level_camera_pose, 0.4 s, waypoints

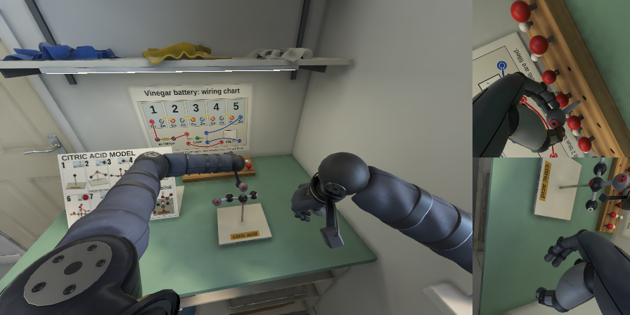R 225 381 273, 63 77 11, -70 49 51, 40, tips 15 19 124, 24 74 126, 7 74 125, -10 40 66, -21 39 60. L -88 501 689, -78 42 45, -58 -24 -78, 25, tips 15 -25 124, 24 -65 125, 6 -66 125, -10 -41 59, -22 -41 53. Base. Head 36 34. Camera 590, 0 56 83, 100 0 0
R556595318563577511430549551040t500500500i500500500m500500500r500500500l500500500 L478625422422542545442476422025t500500500i500500500m500500500r500500500l500500500 B500500500 E500500

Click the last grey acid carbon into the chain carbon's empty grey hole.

R554598320558581507430545555030t500505500i500494500m500495500r500500499 L479623421425549545438473426010t500495499i500502499m500503499
